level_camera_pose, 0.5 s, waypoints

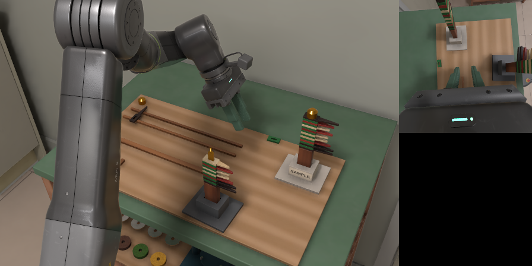R 68 681 812, 41 88 -22, -47 -1 -88, 28. Base. Camera 1655, -3 66 75, 100 4 0
R517670453541588478453499412028 B500500500

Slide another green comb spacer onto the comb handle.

R541695474543588481458500409028
